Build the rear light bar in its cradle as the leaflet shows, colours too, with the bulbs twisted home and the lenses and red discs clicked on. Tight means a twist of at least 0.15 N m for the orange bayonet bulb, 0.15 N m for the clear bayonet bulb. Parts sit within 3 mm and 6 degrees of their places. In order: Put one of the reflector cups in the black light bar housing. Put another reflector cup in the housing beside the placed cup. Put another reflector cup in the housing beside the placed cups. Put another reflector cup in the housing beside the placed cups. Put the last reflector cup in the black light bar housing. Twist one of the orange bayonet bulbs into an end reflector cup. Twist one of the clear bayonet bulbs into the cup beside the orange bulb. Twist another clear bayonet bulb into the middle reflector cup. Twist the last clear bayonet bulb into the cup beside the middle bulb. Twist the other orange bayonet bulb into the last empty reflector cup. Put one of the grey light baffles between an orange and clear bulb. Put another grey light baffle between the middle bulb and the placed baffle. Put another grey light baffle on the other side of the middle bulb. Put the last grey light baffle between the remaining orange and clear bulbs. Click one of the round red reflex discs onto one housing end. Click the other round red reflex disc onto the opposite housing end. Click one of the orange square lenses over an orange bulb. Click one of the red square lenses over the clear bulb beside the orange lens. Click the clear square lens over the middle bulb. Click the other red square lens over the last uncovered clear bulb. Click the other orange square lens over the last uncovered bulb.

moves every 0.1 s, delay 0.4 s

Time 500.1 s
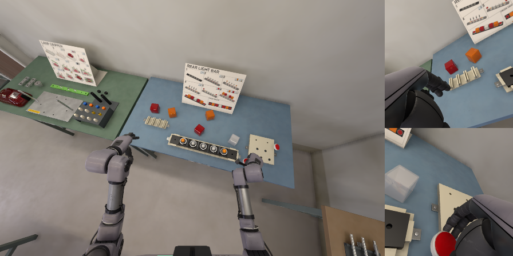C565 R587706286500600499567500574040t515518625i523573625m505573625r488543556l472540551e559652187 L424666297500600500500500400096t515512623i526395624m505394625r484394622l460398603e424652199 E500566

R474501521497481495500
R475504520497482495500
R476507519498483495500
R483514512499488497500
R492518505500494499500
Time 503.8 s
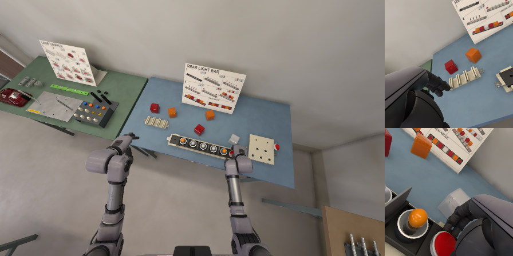C565 R569716301500600500526500597046t515515625i523576625m505576625r488543556l472540551e551654198 L424666297500600500500500400096t515512623i526395624m505394625r484394622l460398603e424652199 E500566

R499485495l500500502
R497490488
R496497482
R495500480
R496503485
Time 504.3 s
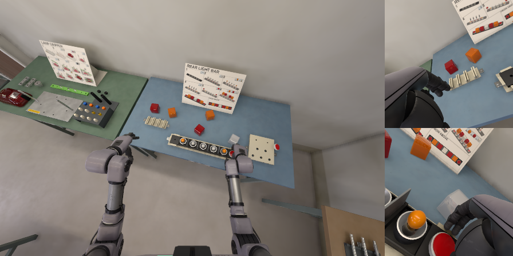C565 R569713301500600500526500597052t515513625i523580625m505580625r489540564l473538558e551654198 L424666297500600500500500400096t515512623i526395624m505394625r484394622l460398603e424652199 E500566

R498505494
R500506499
R501505500
R500505499
hold
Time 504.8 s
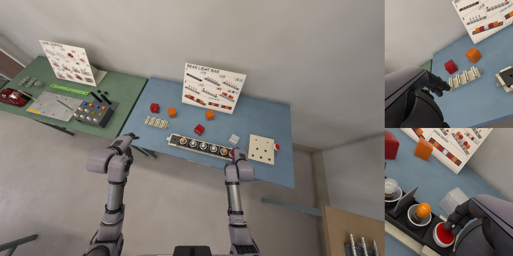C565 R567711293500600500526500597052t515514625i523580625m505580625r489540566l473538559e548653190 L424666297500600500500500400096t515512623i526395624m505394625r484394622l460398603e424652199 E500566

hold
R500499499t500497500i501506501m500505501
R500495499t500495500i501509501m500508501
R500491500i501508500m500507501
R500490500i500502500m500503500
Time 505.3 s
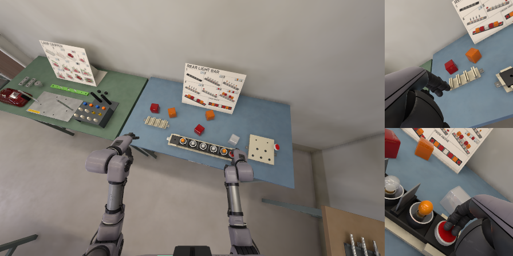C565 R567713293500600501526499597050t515514625i523579625m505579625r489540566l473538559e548652190 L424666297500600500500500400096t515512623i526395624m505394625r484394622l460398603e424652199 E500566

R500494500m500500499
R500498500i500498500
Rm500499500
hold
hold
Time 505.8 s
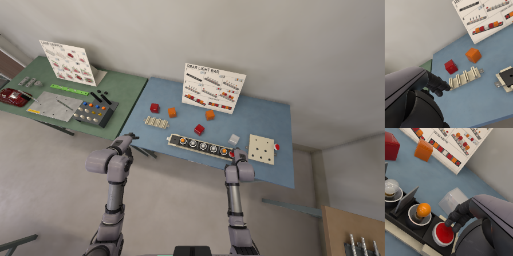C565 R567709292500600500526500597063t515509625i524587626m505587626r489540566l473538559e547652190 L424666297500600500500500400096t515512623i526395624m505394625r484394622l460398603e424652199 E500566

B504493493
B509480482
B515467470
B520455460
B524448454
B525445452
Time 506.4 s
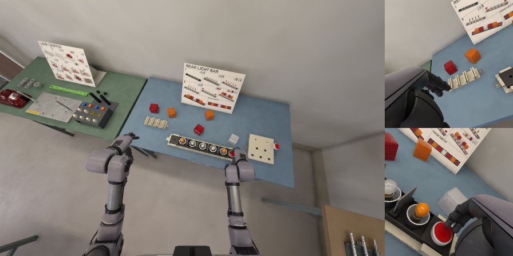C566 R564711289500600500525500597062t515509625i524585626m505585625r489540566l473538559e544655186 L420668293500600500501500400096t515512623i526395624m505394625r484394622l460398603e421654194 E500566

B524447452
B521454458
B517462465
B511475477
B505489490
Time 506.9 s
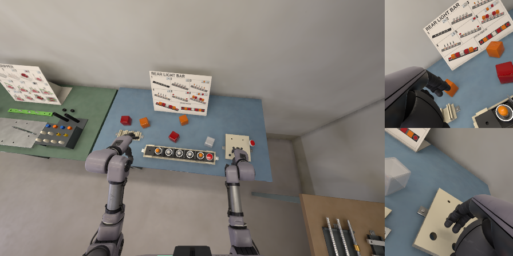C566 R571708292500600500528500596062t515509625i524585626m505585625r489540566l473538559e546652189 L428665299500600500498500400096t515512623i526395624m505394625r484394622l460398603e423651199 E500566

hold
hold
hold
hold
hold
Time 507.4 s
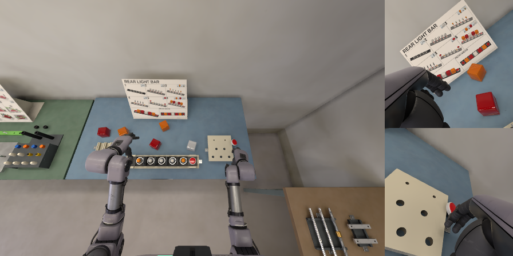C566 R569708290500600500526500597062t515509625i524585626m505585625r489540566l473538559e548652187 L425666295500600500500500400096t515512623i526395624m505394625r484394622l460398603e425651197 E500566

hold
R503500505501497502500
R506500511502494504500
R511500518504490506500
R513500523505488508500
R513499521504488508500
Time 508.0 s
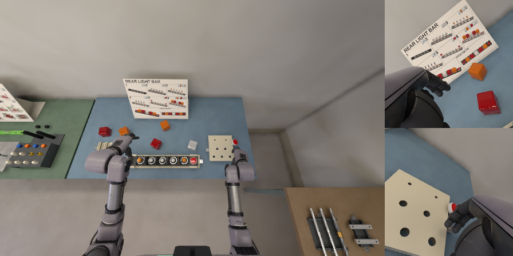C566 R569709290500600500526500597062t515509625i524585626m505585625r489540566l473538559e549652187 L425666295500600500500500400096t515512623i526395624m505394625r484394622l460398603e425651197 E500566

R511499517503490507500
R509500515503492506500
R508501514502492506500
R508500515502492506500
R509500515502492506500
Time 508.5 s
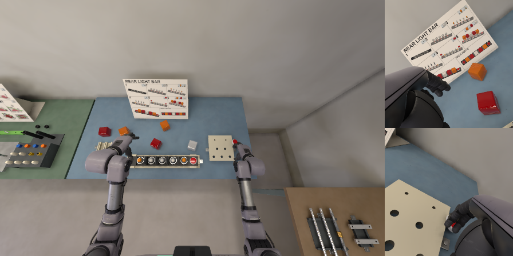C566 R573709299488599505509496599062t515509625i524585626m505585625r489540566l473538559e565653193 L425666295500600500500500400096t515512623i526395624m505394625r484394622l460398603e425651197 E500566

R509500515502492506500
R509500516502491506500
R512501520501488508500
R514501524501486510500
R513499523502489509500
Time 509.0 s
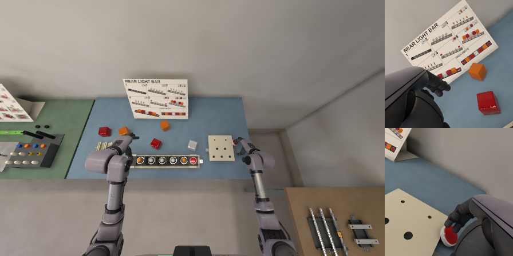C566 R577709307477597506495492600062t515509625i524585626m505585625r489540566l473538559e579652201 L425666295500600500500500400096t515512623i526395624m505394625r484394622l460398603e425651197 E500566

R509499515501492506500
R504500506500496503500
hold
hold
R499500500500500500500
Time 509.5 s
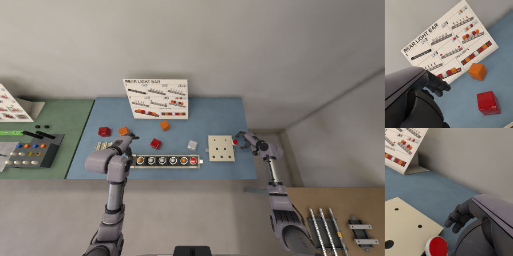C566 R583709318462592503476487596062t515509625i524585626m505585625r489540566l473538559e591647217 L425666295500600500500500400096t515512623i526395624m505394625r484394622l460398603e425651197 E500566

R499501501t500501500m500498500
R496505502499499500500t500499500i500501500m500499500
R493511502498499500500t500504500i500499500m500498500
R492514502498499500500t500501500i500500499
R492516501t500503500i500496500m500498500
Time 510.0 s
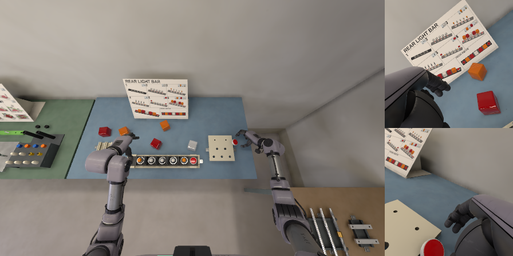C566 R584709320459591502473486595062t515509625i524585626m505585625r489540566l473538559e592645221 L425666295500600500500500400096t515512623i526395624m505394625r484394622l460398603e425651197 E500566

R493516500t500503500i500498500m500497500
R494514499t500501500m500499500
R496508500t500502500i500499500m500498500
Rt500499500m500501500
hold
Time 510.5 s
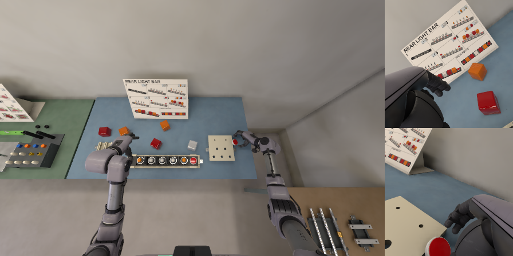C566 R581714320459591499471488595058t515510625i524584625m505583626r489540566l473538559e589646225 L425666295500600500500500400096t515512623i526395624m505394625r484394622l460398603e425651197 E500566

Rt500499500m500501500
hold
hold
Rt500503500i500497500m500496500
Rt500504500i500495500m500495500
Rt500505500m500495500
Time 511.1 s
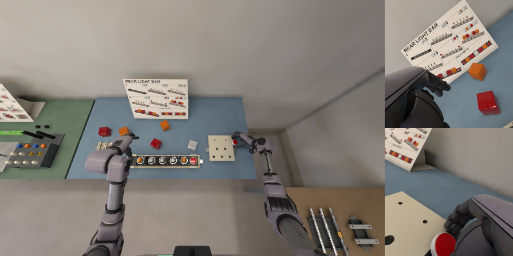C566 R579718320459591499471488595055t515512625i524582625m505582626r489540566l473538559e586646227 L425666295500600500500500400096t515512623i526395624m505394625r484394622l460398603e425651197 E500566

Rt500504500i500495500m500495500
Rt500504500i500495500m500495500
Rt500504500i500495500m500495500
Rt500500499i500495500m500499500
Rt500501500i500499500m500499500
Rt500506499i500498499m500497499
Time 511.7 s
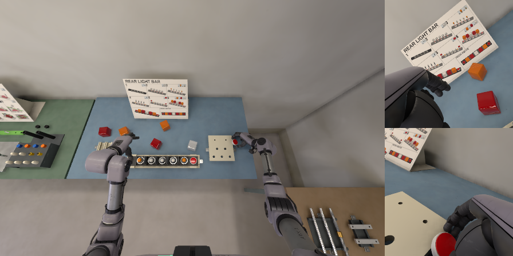C566 R579718320459591499471488595044t515517625i523576625m505575626r489540566l473538559e587646227 L425666295500600500500500400096t515512623i526395624m505394625r484394622l460398603e425651197 E500566

Rt500512498i500497499m500495498r500500497l500500498
Rt500511498
Ri500496500r500500497l500500497
Rt501509499m500494499r500500497
Ri500495499l500500498
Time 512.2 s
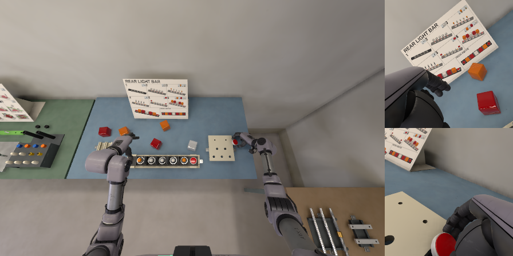C566 R579718320459591499471488595041t515517624i523573625m505573626r489540566l473538559e587646227 L425666295500600500500500400096t515512623i526395624m505394625r484394622l460398603e425651197 E500566

Rr500500497l500500498
R500496500t501510499r500501497l500500498
R500488499l500501498
R500483499499500498500r500501498l500501498
R500483500499500493500t501511498r500501498l500501498
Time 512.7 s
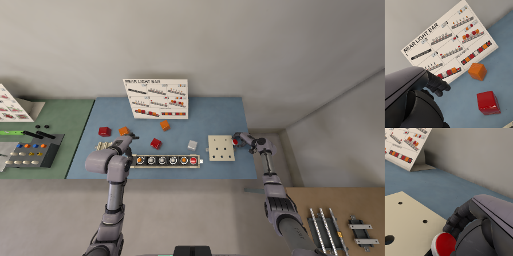C566 R579718320459591499471488595040t515518624i523572625m505573626r489540561l473538556e587646227 L425666295500600500500500400096t515512623i526395624m505394625r484394622l460398603e425651197 E500566

R498485500500501488500
R496488500501501484500
R497490499500501482500r500501499l500501499
R497490501500501482500
R497492501501500484500
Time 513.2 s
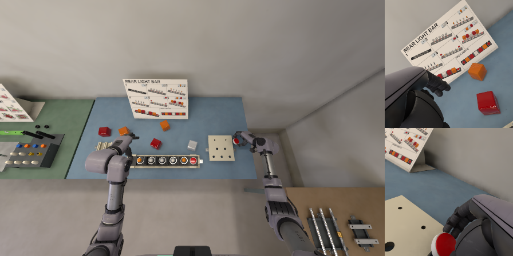C566 R579711320466594498471491595040t515518624i523572625m505573626r488542557l473539552e587647223 L425666295500600500500500400096t515512623i526395624m505394625r484394622l460398603e425651197 E500566

R498494500501500488500
R499497500500500493500
R500498500
R499500500500500499500
R500500500
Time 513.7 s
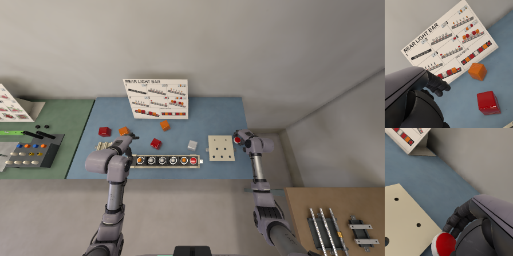C566 R579707320495600500471499596039t515518624i523572625m505573626r488543556l472540551e576651219 L425666295500600500500500400096t515512623i526395624m505394625r484394622l460398603e425651197 E500566

hold
R501496498500501500500
R501489493500502500500
R502486480500507500500
R503489463500513500500
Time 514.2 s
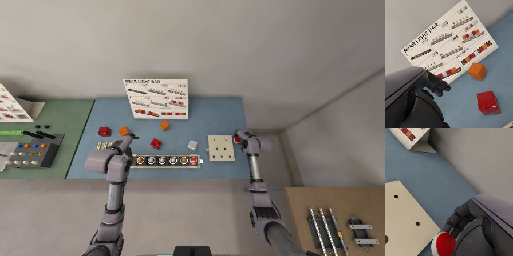C566 R579706320499600500471500596039t515518624i523572625m505573626r488543556l472540551e573652218 L425666295500600500500500400096t515512623i526395624m505394625r484394622l460398603e425651197 E500566

R504495451499517500500
R505499447499518500500
R505500455500516500500
R503500466500512500500
R502500479500508500500
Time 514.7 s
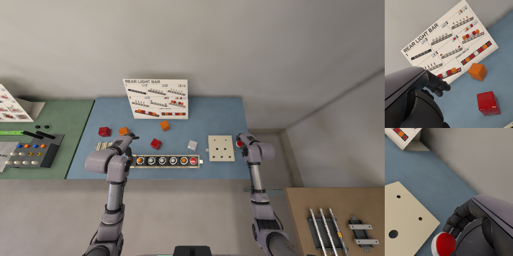C566 R580701309500600500484500599039t515518624i523572625m505573626r488543556l472540551e574653208 L425666295500600500500500400096t515512623i526395624m505394625r484394622l460398603e425651197 E500566

hold
hold
hold
B500502502
B502508508
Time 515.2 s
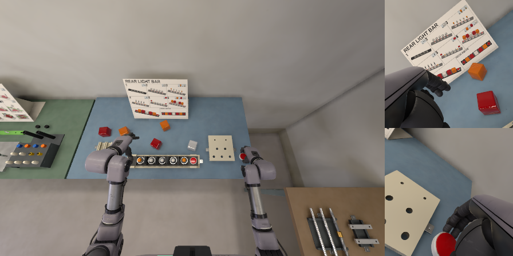C566 R582701291500600500507500600039t515518624i523572625m505573626r488543556l472540551e571651186 L425666295500600500500500400096t515512623i526395624m505394625r484394622l460398603e425651197 E500566

B505517517
B507526526
B509535534
R498500499 B510542541
B512549549
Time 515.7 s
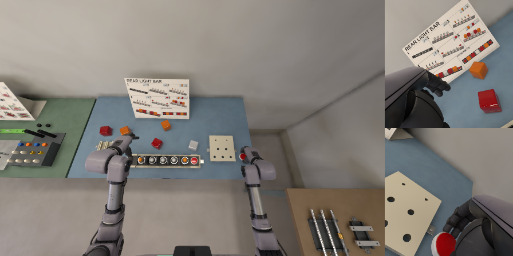C565 R577698296500600500506500600039t515518624i523572625m505573626r488543556l472540551e568649190 L420664298500600500502500400096t515512623i526395624m505394625r484394622l460398603e422649200 E500566

B513555555
B514560559
B515564564
B516567567
B516570569
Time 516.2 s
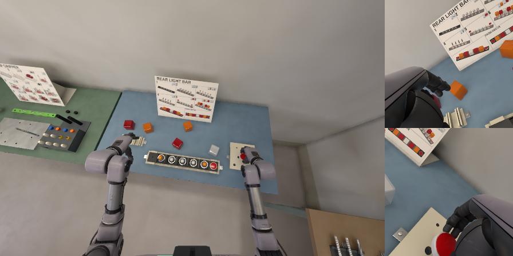C566 R575700294500600500505500600039t515518624i523572625m505573626r488543556l472540551e570650187 L418665295500600500502500400096t515512623i526395624m505394625r484394622l460398603e424650198 E500566

B515569568
B515570570
B515567567
B515563563
B514560560
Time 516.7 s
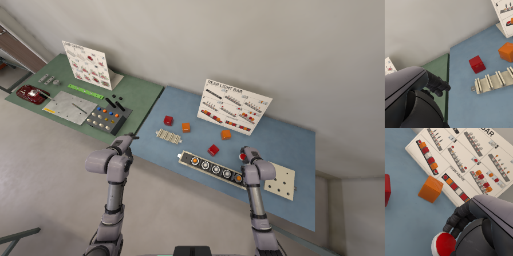C566 R577700293500600500504500600039t515518624i523572625m505573626r488543556l472540551e572651185 L420665293500600500503500400096t515512623i526395624m505394625r484394622l460398603e426650196 E500566

B513554555
B512548548
B510541540
B508533533
B507525526
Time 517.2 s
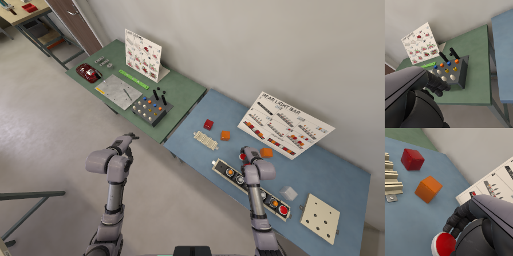C566 R569699292500600500505500600039t515518624i523572625m505573626r488543556l472540551e564650185 L413665294500600500502500400096t515512623i526395624m505394625r484394622l460398603e418650196 E500566

B505516517
hold
hold
hold
hold
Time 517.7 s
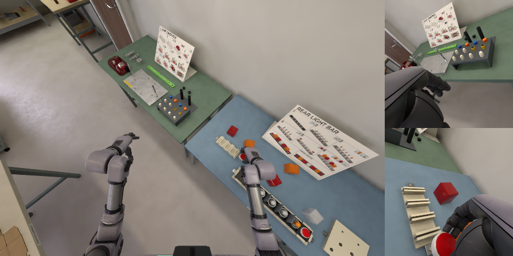C566 R577700290500600500507500600039t515518624i523572625m505573626r488543556l472540551e568651185 L420666294500600500500500400096t515512623i526395624m505394625r484394622l460398603e422651196 E500566

hold
hold
hold
R500500491500503499500
R500500481500507497500
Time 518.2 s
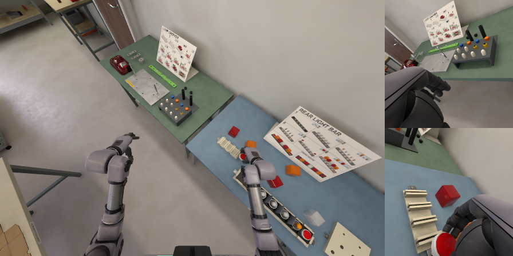C566 R578699289499600500508500600039t515518624i523572625m505573626r488543556l472540551e567650185 L421665295500600500499500400096t515512623i526395624m505394625r484394622l460398603e421650197 E500566

R501501466499511495500
R501500457498515493500
R501500451498518492500
R501503453498517493500
R501514464498513494500
R501525478498508496500
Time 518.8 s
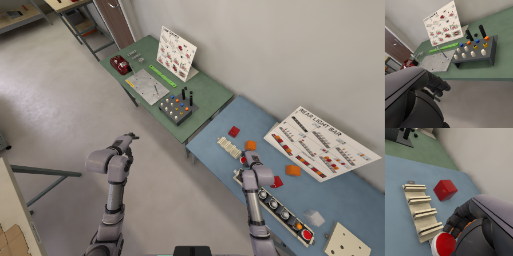C566 R578699281503600499517500599039t515518624i523572625m505573626r488543556l472540551e562649177 L421665295500600500499500400096t515512623i526395624m505394625r484394622l460398603e421650197 E500566

R500528490
R500523497
R500513500
Rt502510499m500494498
hold
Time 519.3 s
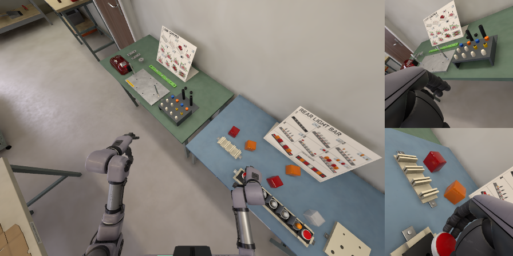C566 R579704261513599494542500591039t515518624i523572625m505573626r488543556l472540551e548643163 L421665295500600500499500400096t515512623i526395624m505394625r484394622l460398603e421650197 E500566

hold
hold
hold
R501500500
Rt499511498
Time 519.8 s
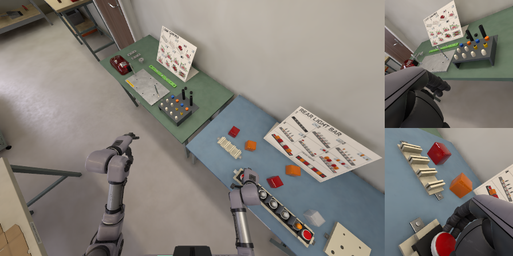C566 R579711260514599493542500591040t516518624i523572625m505573625r488543556l472540551e549643163 L421665295500600500499500400096t515512623i526395624m505394625r484394622l460398603e421650197 E500566

R501500500
hold
hold
R500501500
R499504500500501499500
R499505501
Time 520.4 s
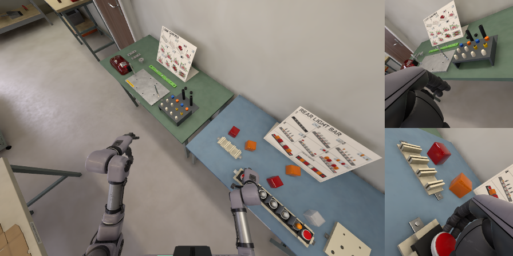C566 R579711260514599493542500591039t515518624i523572625m505573625r488543556l472540551e549643163 L421665295500600500499500400096t515512623i526395624m505394625r484394622l460398603e421650197 E500566

R499504501
R500503500
R499503500501500502500
R499502499502500504500
R501502498503500506500
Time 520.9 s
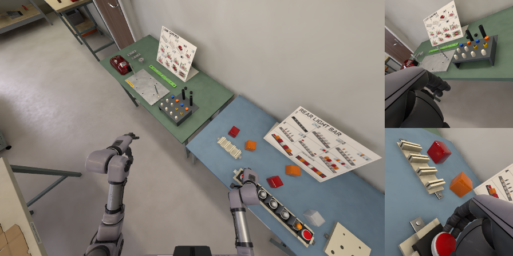C566 R579712260514599493543500590039t515518624i523572625m505573625r488543556l472540551e549643164 L421665295500600500499500400096t515512623i526395624m505394625r484394622l460398603e421650197 E500566

R503501498504500508500
R504501498504500509500
R503501498503500507500
hold
hold
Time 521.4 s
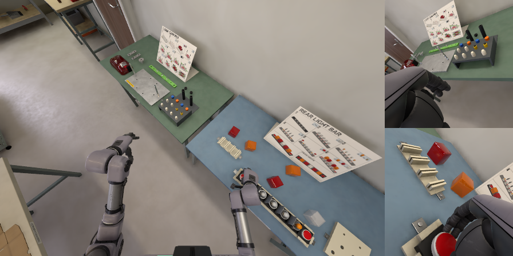C566 R578713260510599496543500590039t515518624i523572625m505573625r488543556l472540551e551643163 L421665295500600500499500400096t515512623i526395624m505394625r484394622l460398603e421650197 E500566

Rt501508499i500497500m500495499
Rt500503500i500499500m500498500
Rt500499500i500501500m500501500
hold
Rt500499500i500501500
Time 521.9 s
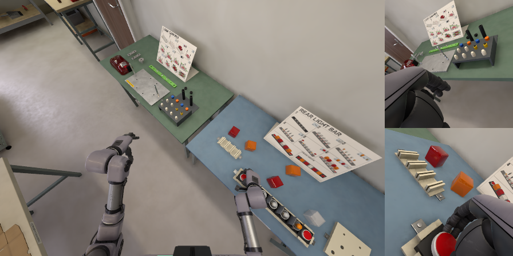C566 R579713260500600500543500590039t515518624i523572625m505573625r488543556l472540551e557642161 L421665295500600500499500400096t515512623i526395624m505394625r484394622l460398603e421650197 E500566

Rt500499500i500501500m500501500
Rt500497500i500503500m500503500
Rt500496500i500504500m500504500
Rt500498500m500504500r500499502l500499502
Ri500503500r500498506l500499504
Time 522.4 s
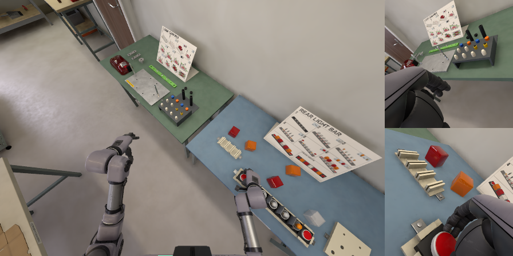C566 R579713260500600500543500590043t515517624i523574625m505575625r488543556l472540551e557642161 L421665295500600500499500400096t515512623i526395624m505394625r484394622l460398603e421650197 E500566

R500499500r500497507l500499504
R500491500r500498506l500499505
R500485499r500499505l500499504
R498487493r500500503l500499503
R495494486
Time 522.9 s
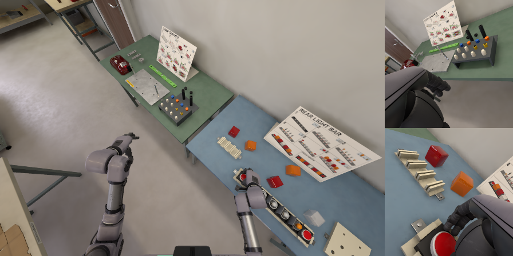C566 R579713260500600500543500590050t515514624i523578625m505579626r488542558l473539553e557641161 L421665295500600500499500400096t515512623i526395624m505394625r484394622l460398603e421650197 E500566

R493499481l500500501
R493501483
R495504490
R498506497
R500506500
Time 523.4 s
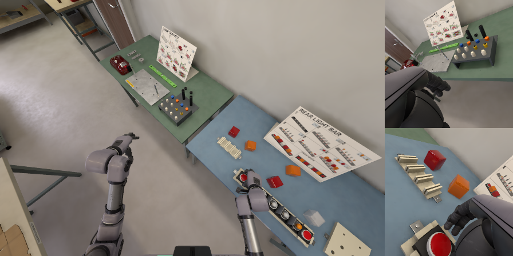C566 R578709257500600500543500590051t515514624i523580625m505580626r489540565l473537559e555639157 L421665295500600500499500400096t515512623i526395624m505394625r484394622l460398603e421650197 E500566

R501504500
R500503499
hold
Rm500501500
R500502499
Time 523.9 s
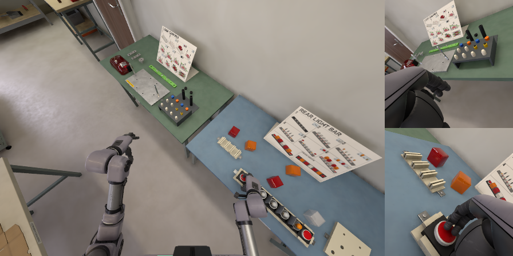C566 R576710252500600500543500590051t515514624i523580625m505579625r489540566l473538559e553637154 L421665295500600500499500400096t515512623i526395624m505394625r484394622l460398603e421650197 E500566

R500501499t500498500i500502500m500503500
R500492500t500495500i501506500m500507500
R502483504t500492500i501511500m500511500
R508478519499499500500i501507500m500507500
R514480535499498500500i500503500m500503500
R519487547500497500500m500499500
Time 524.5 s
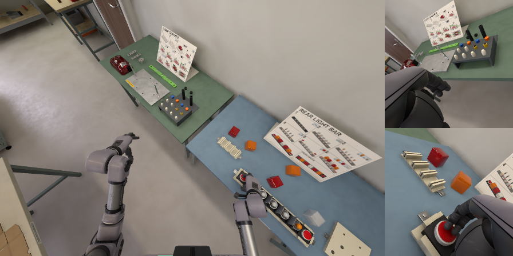C566 R576711252500600500543500590053t515513624i524581625m505581625r489540566l473538559e553637154 L421665295500600500499500400096t515512623i526395624m505394625r484394622l460398603e421650197 E500566

R520496551500497500500i500499500
R521500553500497500500
R521500554500497500500
R522500554
R521500553500498500500
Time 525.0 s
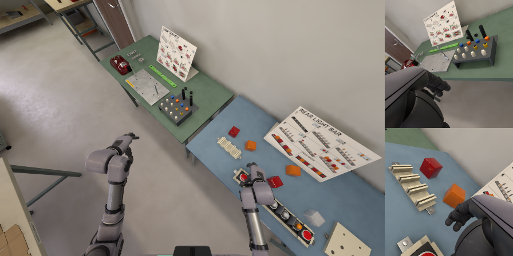C566 R582702267500600500540500592068t515506624i524589625m505589625r489540566l473538559e561642162 L421665295500600500499500400096t515512623i526395624m505394625r484394622l460398603e421650197 E500566

R520500552500497500500
R520499550500497500500
R515499539
R510500525500499499500
R504501511
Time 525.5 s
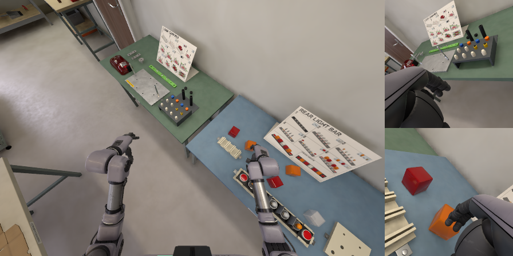C566 R594702295499600499536501593068t515505624i524588625m505588625r489540566l473538559e574649189 L421665295500600500499500400096t515512623i526395624m505394625r484394622l460398603e421650197 E500566

hold
R500500500501500500500
hold
R500500500
R500500500t500502500i500498500m500498500
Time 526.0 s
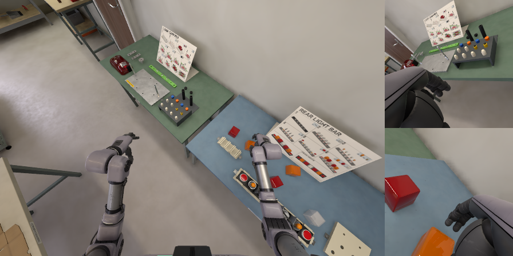C566 R600702310500600499533501594068t515505624i524588625m505588625r489540566l473538559e578649208 L421665295500600500499500400096t515512623i526395624m505394625r484394622l460398603e421650197 E500566

R500505501500499500500t500504500
R500511501501499499500t500509500i500496500m500496500r500500498l500500498
R500515501t500501500i500499500m500499500r500500501l500500501
R499517500500500500500t500498500r500500501l500500501
R500516500i500501500m500501500l500500501
